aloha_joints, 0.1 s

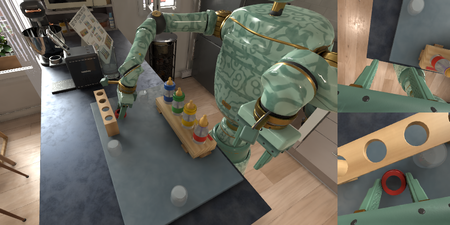R joints 100 24 -110 78 -123 75 -133, 618 -155 44, 33 -6 -94, -15 -99 1, 48. L joints 131 63 -111 117 145 -113 88, 404 302 216, 0 0 -100, 0 -100 0, 61. Torso joints 348. Base. Camera 696 418 572, -35 -63 -69, -89 46 3
[2.286, 1.105, -1.935, 2.039, 2.531, -1.972, 1.540, 0.55, 1.742, 0.416, -1.928, 1.355, -2.146, 1.313, -2.321, 0.43, 0.348, 0.000, 0.000, 0.000]

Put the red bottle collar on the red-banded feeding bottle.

[2.286, 1.106, -1.935, 2.039, 2.530, -1.973, 1.540, 0.55, 1.789, 0.437, -1.930, 1.441, -2.149, 1.356, -2.287, 0.32, 0.348, 0.000, 0.000, 0.000]
